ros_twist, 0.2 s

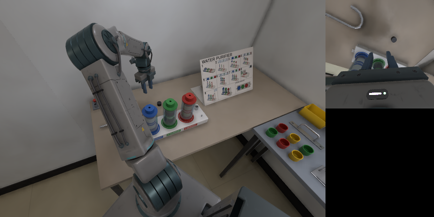R 429 -365 1042, -9 0 -100, 3 -100 -1, 38. Base. Head -52 49. Camera -29 88 1609, 40 -52 -75, -79 -61 0

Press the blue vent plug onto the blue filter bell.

twist: {linear: {x: 0.096, y: 0.028, z: -0.040}, angular: {x: -0.02, y: 0.03, z: 0.72}}
gripper: {position: 0.038}
cmd_vel: {linear: {x: 0.000, y: 0.000}, angular: {z: 0.00}}
head: {pan: 0.00, tilt: 0.00}
